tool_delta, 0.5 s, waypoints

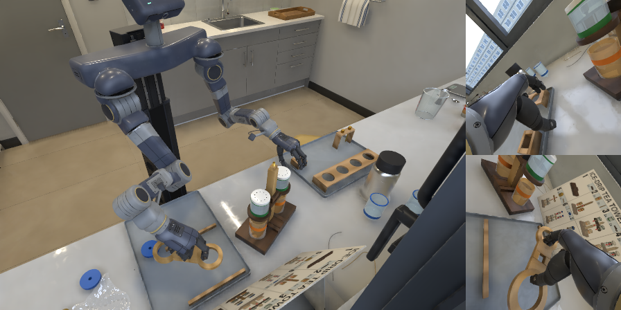R -141 697 391, -1 100 -7, 99 0 -14, 76, tips 15 2 125, 23 93 125, 7 94 125, -10 42 56, -22 42 51. L 235 709 781, 32 91 -28, -68 42 60, 72, tips 15 -3 125, 24 -90 125, 6 -90 125, -10 -40 66, -22 -39 59. Base. Camera 800, -1 64 77, 100 1 0

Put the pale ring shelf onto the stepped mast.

R518561509499500485486t501525499i499487500m500488499r500500500l501499501 L500500500500500500501t500501500i500500500m500500500r500500500l500500500 B500499500
